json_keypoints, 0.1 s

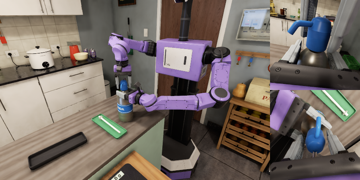R 511 -141 234, -1 0 -100, 71 -71 0, 60. L 511 -151 197, -5 -100 1, -100 5 0, 68. Base. Camera 1055 405 588, -68 -58 -45, -63 77 -3
{"right": {"points": [511.8, -140.6, 354.3, 483.0, -112.7, 234.4, 539.2, -169.0, 234.2]}, "left": {"points": [517.4, -31.2, 195.9, 467.4, -148.8, 196.9, 555.1, -153.3, 197.2]}, "base": [0.0, 0.0, 0.000]}

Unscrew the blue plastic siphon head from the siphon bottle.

{"right": {"points": [514.1, -141.9, 390.7, 485.2, -113.7, 270.8, 541.3, -170.2, 270.5]}, "left": {"points": [518.5, -31.3, 189.1, 473.0, -149.1, 188.9, 551.7, -153.2, 188.8]}, "base": [0.1, 0.0, 0.000]}
